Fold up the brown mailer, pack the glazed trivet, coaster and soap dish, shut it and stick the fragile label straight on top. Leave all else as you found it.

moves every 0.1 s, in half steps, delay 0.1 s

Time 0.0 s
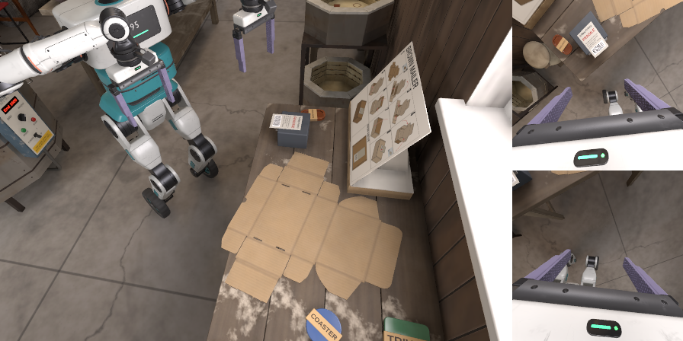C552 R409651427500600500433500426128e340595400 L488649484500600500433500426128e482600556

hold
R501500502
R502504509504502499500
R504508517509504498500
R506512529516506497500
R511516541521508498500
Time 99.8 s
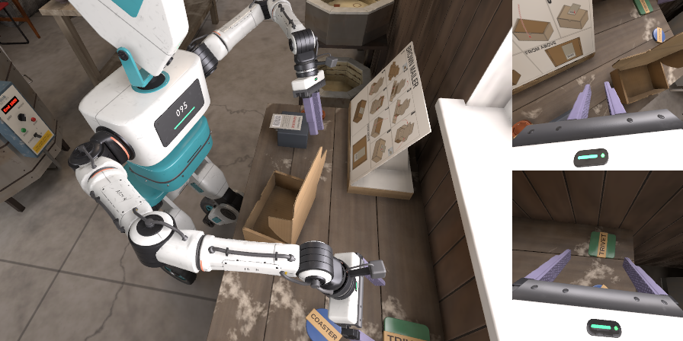C552 R555687291557581487477500403128e445632312 L534676423517587454448468421033e501620524

B547500500
B535500500
B520500500
hold
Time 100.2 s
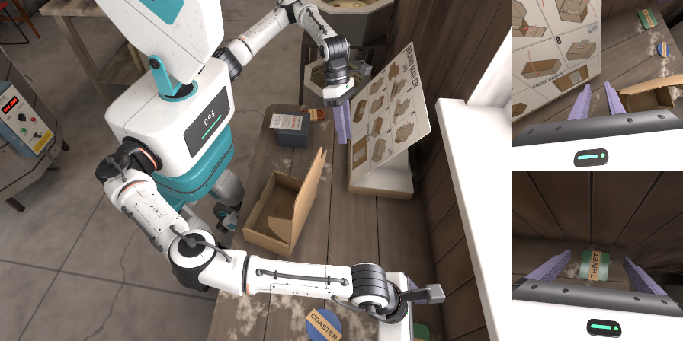C552 R575688281557581487477500403128e463632303 L554676413517587454448468421033e520620515

hold
hold
hold
hold
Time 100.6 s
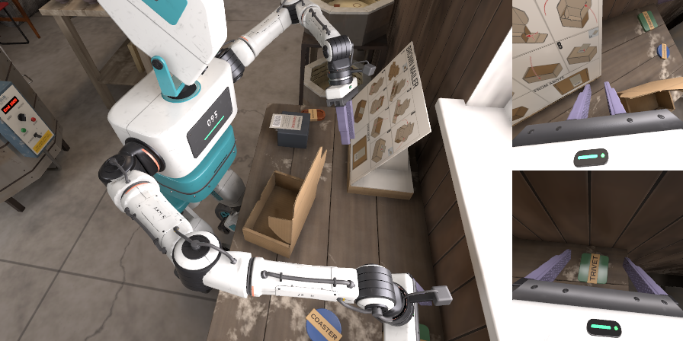C552 R577687280557581487477500403128e465632302 L556676412517587454448468421033e521620514

hold
R496534501500500503500
R494570502501498504500
R494586502502498506500
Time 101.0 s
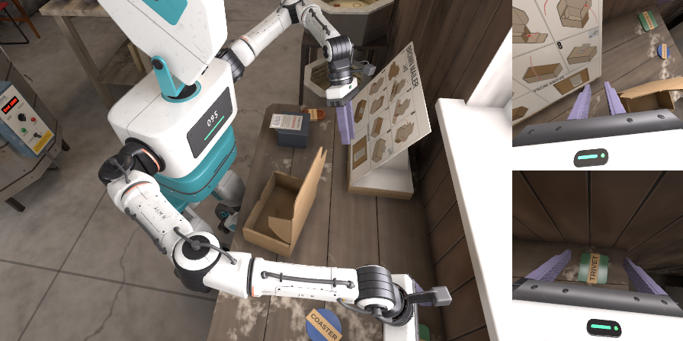C552 R577688280557581487477500403128e465633302 L556676412517587454448468421033e521620514

R494578502501498504500
R495568504501498504500
R497558500
R498548501
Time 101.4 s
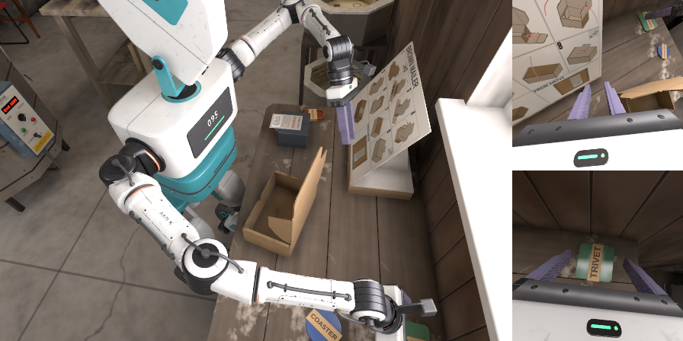C552 R576706281554583488479500402128e466642303 L556676412517587454448468421033e521620514

R498540501
R500522500
hold
hold
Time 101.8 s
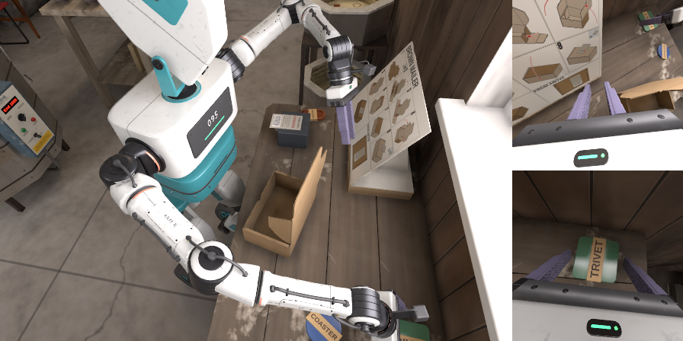C552 R575716281553584489479500402128e467647304 L557676412517587454448468421033e521620514

R500498500500500500460
R500500500500500500460
R500500500500500500460
R500500500500500500460
R499500498498500501460
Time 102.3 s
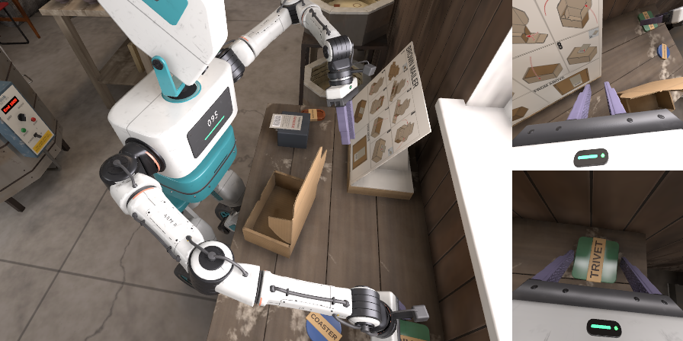C552 R576716281553584489479500402105e467647304 L556676412517587454448468421033e521620514

R500500500500500500490
R500500500500500500490
R500500500500500500490
hold
hold
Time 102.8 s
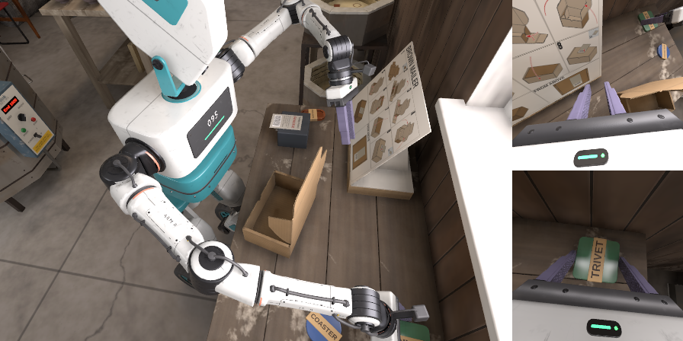C552 R575716281553584489479500402104e467647304 L556676412517587454448468421033e521620514

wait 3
R500466500e499472496
R500432500
R502414499
R500418500
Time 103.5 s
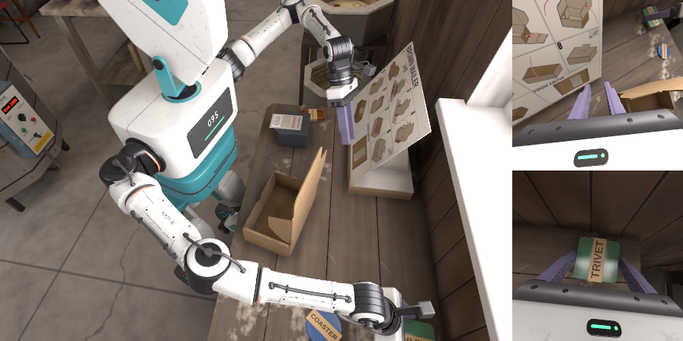C552 R575707281553584489479500402104e466642303 L557676412517587454448468421033e521620514

R500418500
R498424501
R500452500
hold
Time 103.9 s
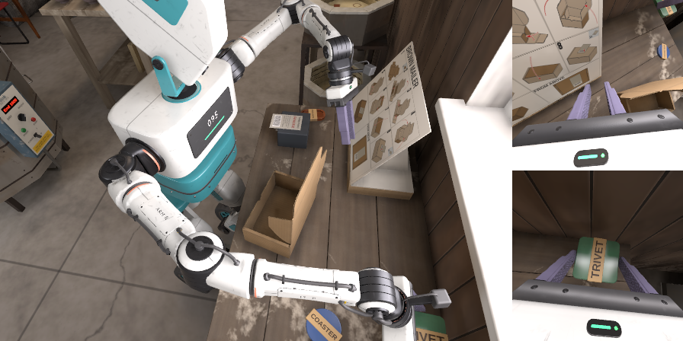C552 R575692281553584489479500402104e466634303 L557676412517587454448468421033e521620514

R501500502
hold
B498500500
B491500500
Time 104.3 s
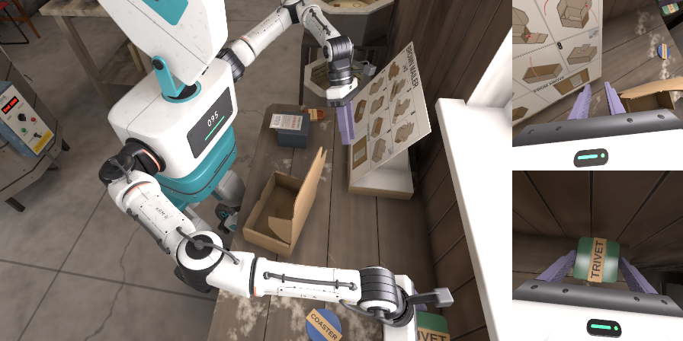C552 R575690281553584489479500402104e466633303 L557676412517587454448468421033e521620514

B478500500
B462500500
B450500501
B445500501
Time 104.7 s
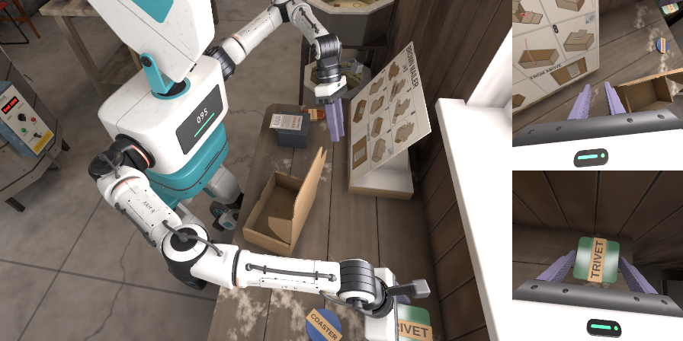C552 R565690286553584489479500402104e458633307 L546676417517587454448468421033e513620518

B445500500
B450500500
B460500500
B474500500
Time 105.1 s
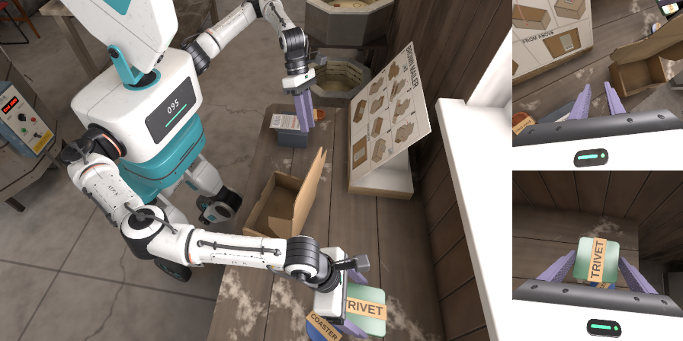C552 R546690295553584489479500402104e437633317 L527676426517587454448468421033e492620529

B490500500
hold
hold
R468498509500502500500 L510508533507494505512 B499500500
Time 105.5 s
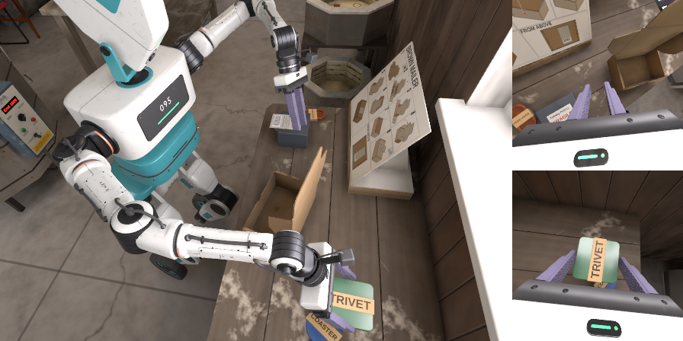C552 R540690298553584489479500402104e431633320 L521676429517587454448468421033e486620532

R435496516500506500500 L519514565513486510500
R418494517500508500500 L522516578516482510522
R409498522500508500500 L526522590520480512500
R391502526500508500500e401478450 L533526608524478516523e489506515
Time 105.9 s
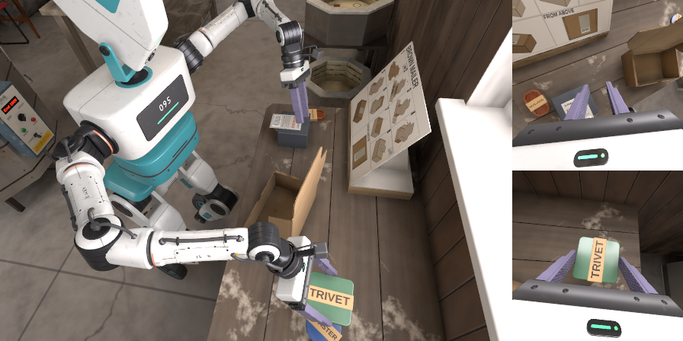C552 R527690302553584486475500403104e418630311 L525679443516592464459473413052e484622535

R378498529503510500500e396480457 L537526621527476516500e491502511
R373498529503510500500e398486466 L539528624528474518511
R371500530501510502500 L539534624530472520500
R371500530501512502500 L538536622531472518500
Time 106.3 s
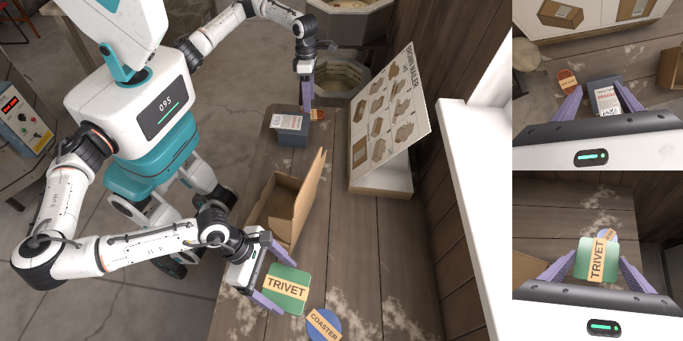C552 R504690307552583483468500405104e396626301 L532684466509598482476485404075e481624538

R375500538501512502500 L530558598524478513500
R384500551501512502500 L519590560514488507500
R413500573500510503500e469500500 L509582529
R458500599500508503500e528480502 L503540510
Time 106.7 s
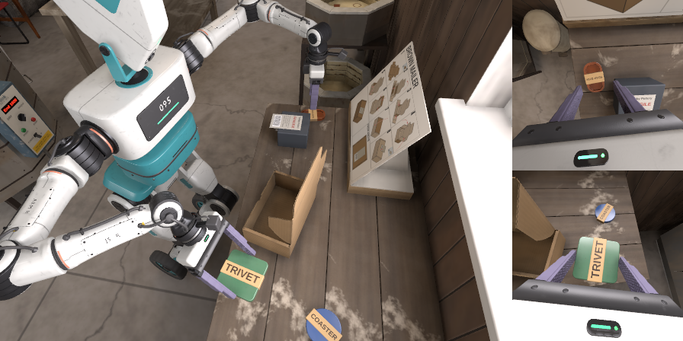C552 R475690318550584478459500409104e375629298 L538700487499600499492499400075e483627537

R500498612e584466510 L501508502502500499500
R533500614e617464521
R547500612e629468535
R552500611e629476548
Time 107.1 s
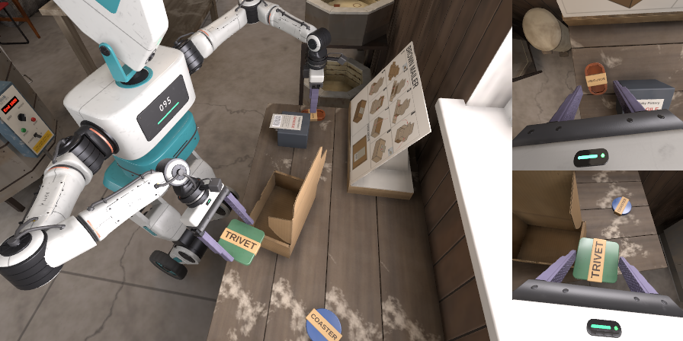C552 R476690341548584476457499410104e391623301 L539703487499600500493500400075e483628537

R556498607e621478560
R562496602e612482571
R574500584e594492568
R587502557
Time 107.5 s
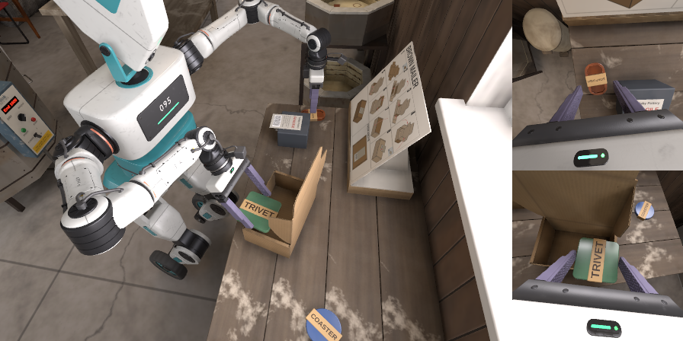C552 R489690364548584476457499410104e418618314 L539703487499600500492500400075e483628537

R577522532
R548550514
R521568503 L500500500
R506574498e513538502
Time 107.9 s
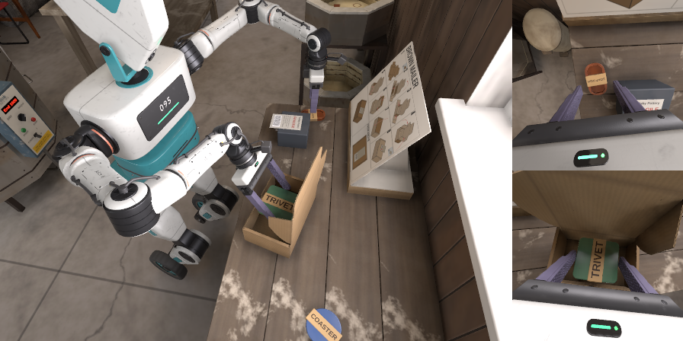C552 R503698370548584476457500410104e431622324 L539703487500600500492500400075e483628537

R500570497e510532502
R500562497
R499548498
R500532500
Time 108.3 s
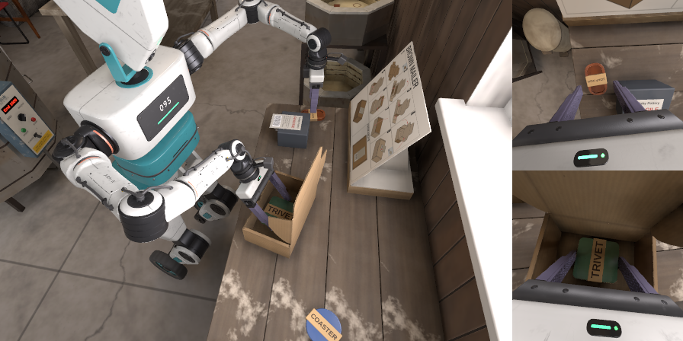C552 R504712370549584477457500410104e434630325 L539703487499600500492500400075e483628537

R500516500
R497510500
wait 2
R500500500500500500500
hold
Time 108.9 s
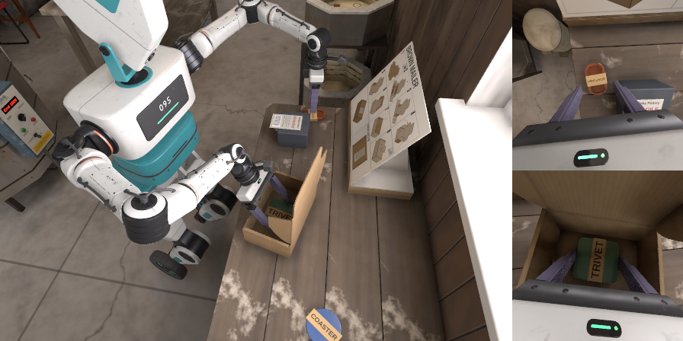C552 R504714370550583476457500410104e434633325 L539703487500600500492500400075e483628537

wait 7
R500500500500500500518
hold
hold
hold
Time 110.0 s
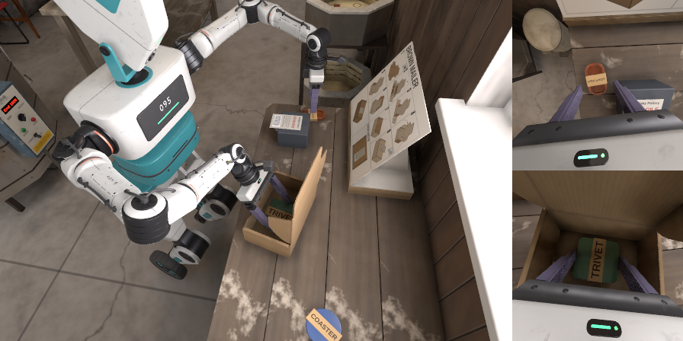C552 R504714370550583476457500410104e434633325 L539703487499600500492500400075e483628537

hold
hold
R500488500
R497454500501500502500
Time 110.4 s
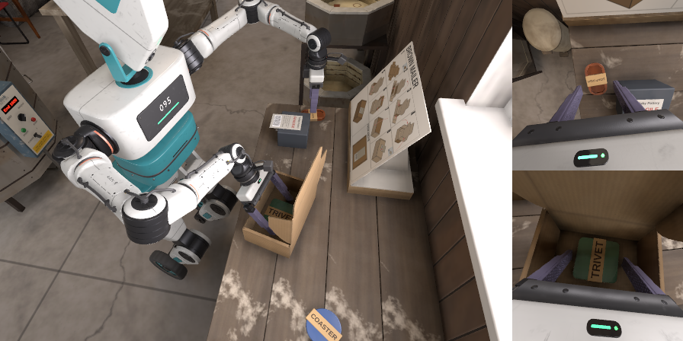C552 R504714370550584476457500410122e434633325 L539703487499600500492500400075e483628537

R496420498
R496402498e482446494
R485406497e477446491
R450428490e461456475
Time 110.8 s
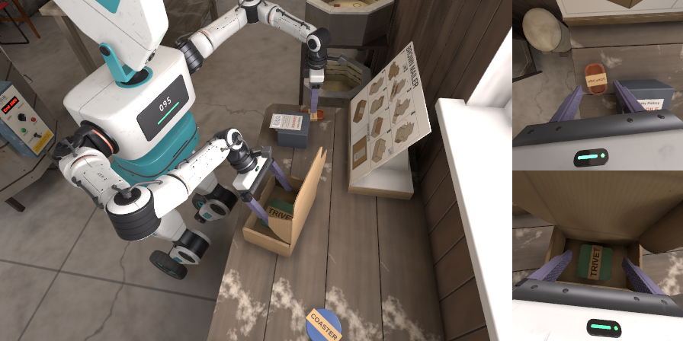C552 R503697370549584477457501410122e431625323 L539703487499600500492500400075e483628537

R421456472e443472457
R416482437e419490438
R423500408e397508427
R431506393e378518427
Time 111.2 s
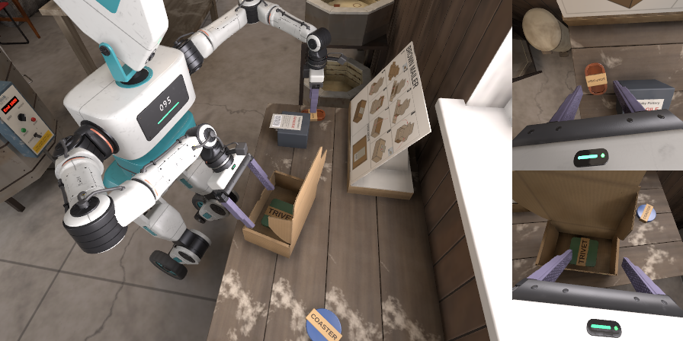C552 R487688361550584477457501410122e419618314 L539703487499600500492500400075e483628537

R436506387e368522439
R443504383
R458504381
R490504380500500503500
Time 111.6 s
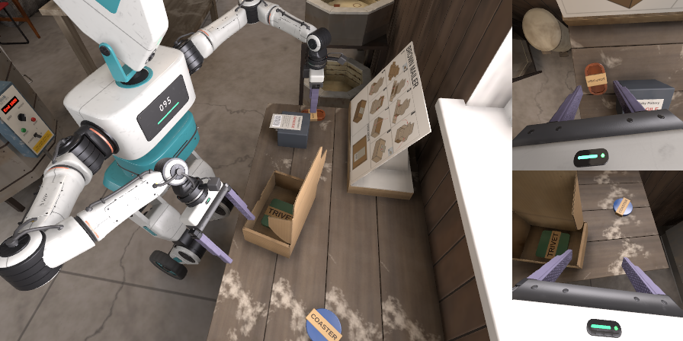C552 R474689336550584478458501409122e390624300 L539702487499600500492500400075e483628537

R528502387500500506500
R569500405500502506500e525494502
R597498423501502504500e567484509
R611496436501500504500e588486515
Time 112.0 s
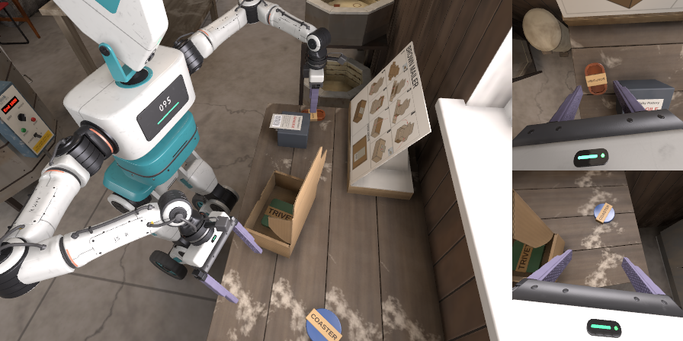C552 R483690313547586478457500410122e380628298 L539702487500600500492500400075e483628537

R614496440501500504500e599494521
R616494442501500504500e604496530
R612496447501500504500e606502539
R602498453500500503500e600508544
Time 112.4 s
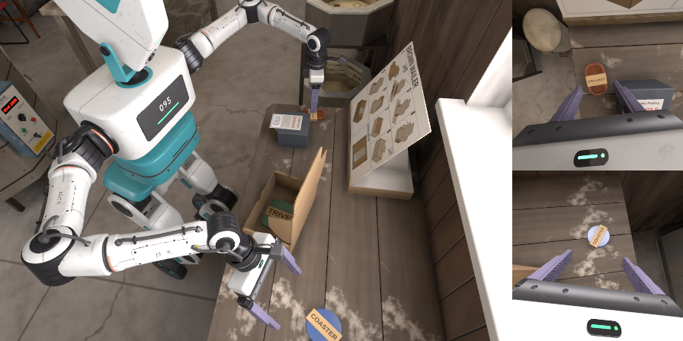C552 R507689299543588480457500409122e401626303 L539703487500600500492500400075e483628537

R592502457500500503500
R575528465501500502500
R554574478
R532580489
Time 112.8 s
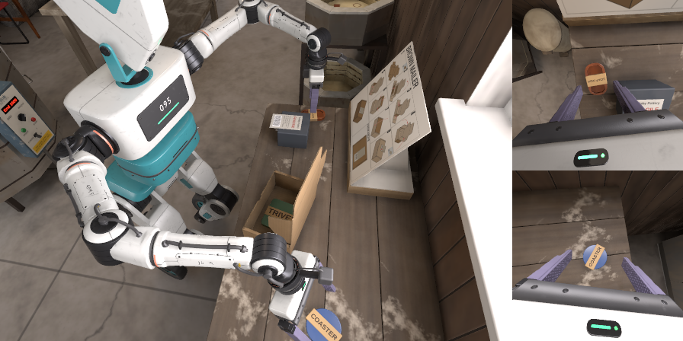C552 R525693290541590482458501409122e421630313 L539703487500600500492500400075e483628537

R516542497
R505508503
hold
hold
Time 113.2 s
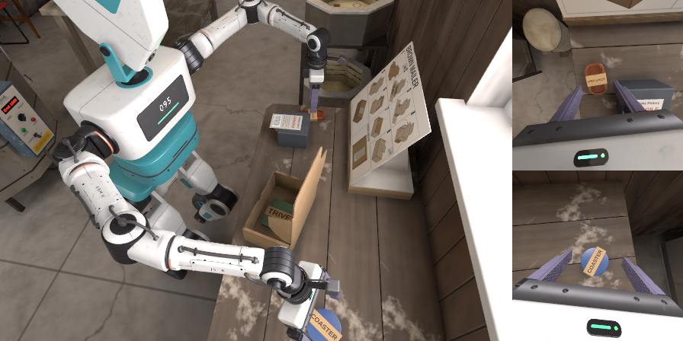C552 R527701289541589481458501409122e426636316 L539702487500600500492500400075e483628537

R501528504
R501554507
R501558507
R501542504e507512505 Le500498500
